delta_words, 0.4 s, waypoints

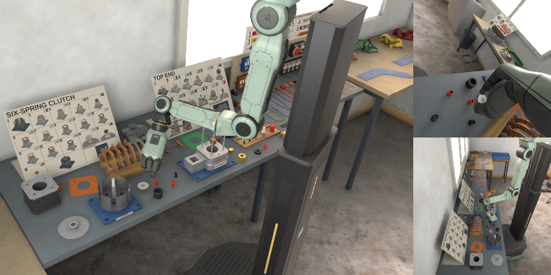R -119 1105 1317, -7 100 2, -23 0 -97, 14, tips 19 33 149, 20 79 150, 8 53 90, -13 49 80. Base. Camera 1178, 4 58 82, 100 -8 0

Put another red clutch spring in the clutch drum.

R right 1 down 18 near 2 tipaway 0 close 7t501504500i501497499m500500500r500500499 B500500500
